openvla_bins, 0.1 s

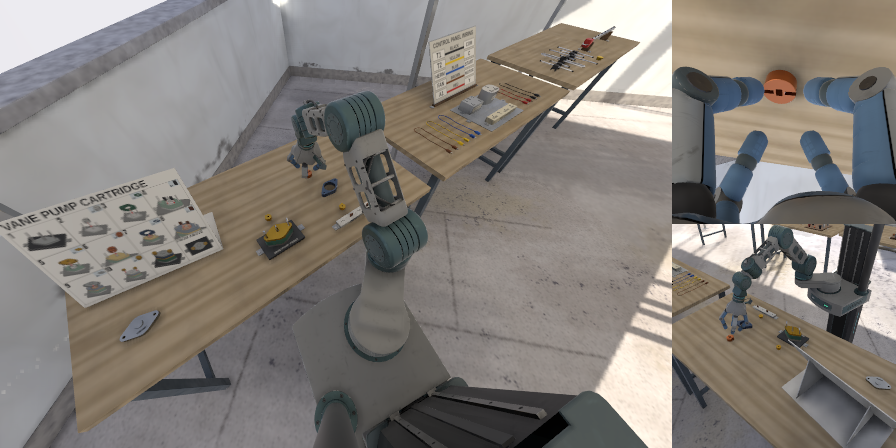R -123 -242 939, -12 25 96, -99 -11 -9, 53, tips 0 -36 157, 36 0 157, 0 36 157, -36 0 157. Base. Camera 719, 0 -56 -83

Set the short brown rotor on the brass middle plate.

128 127 129 128 128 128 85 128 128 128 128 128 128 128 128 128 128 128 128 128 128 128
